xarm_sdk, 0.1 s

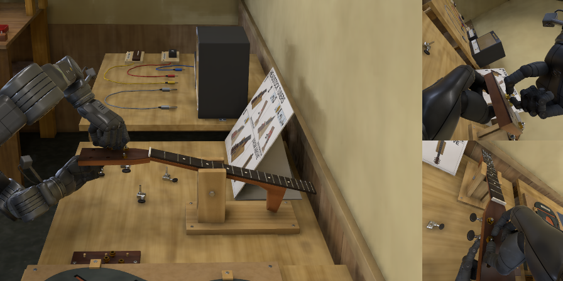R 506 44 195, 0 0 -100, 82 -57 0, 4, tips 18 32 106, 18 59 108, 7 44 66, -10 41 59, -22 40 54. L 498 52 172, 94 -19 29, -20 -98 0, 5, tips 15 -32 124, 16 -60 125, 7 -45 63, -10 -43 56, -22 -42 51. Base. Camera 295 -1468 865, 28 88 -39, 96 -30 2
right.set_servo_cartesian([506.1, 43.8, 195.4, -179.9, 0.0, 55.6])
right.set_gripper_position(38)
right.move_thumb(18.0, 32.3, 106.0)
right.move_index(18.4, 59.5, 108.0)
right.move_middle(6.6, 43.7, 66.0)
right.move_ring(-9.6, 41.2, 58.7)
right.move_little(-21.9, 40.3, 53.5)
left.set_servo_cartesian([497.8, 51.8, 172.0, 0.2, -73.4, 168.5])
left.set_gripper_position(46)
left.move_thumb(15.2, -32.1, 124.1)
left.move_index(15.5, -59.7, 125.4)
left.move_middle(6.6, -44.9, 63.1)
left.move_ring(-10.5, -42.8, 55.7)
left.move_little(-22.0, -42.1, 50.8)
base.move(0.0, 0.0, 0.0)

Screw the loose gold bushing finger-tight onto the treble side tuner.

right.set_servo_cartesian([505.8, 44.4, 195.6, -180.0, 0.0, 55.7])
right.set_gripper_position(56)
right.move_thumb(18.0, 32.0, 106.1)
right.move_index(17.4, 63.0, 108.0)
right.move_middle(6.6, 43.7, 70.5)
right.move_ring(-9.7, 40.7, 61.7)
right.move_little(-21.4, 40.3, 56.0)
left.set_servo_cartesian([498.0, 52.6, 173.4, 0.8, -73.3, 168.0])
left.set_gripper_position(0)
left.move_thumb(22.0, -51.8, 117.3)
left.move_index(18.0, -42.4, 118.6)
left.move_middle(6.6, -44.9, 63.2)
left.move_ring(-10.7, -43.1, 55.6)
left.move_little(-21.4, -41.3, 51.3)
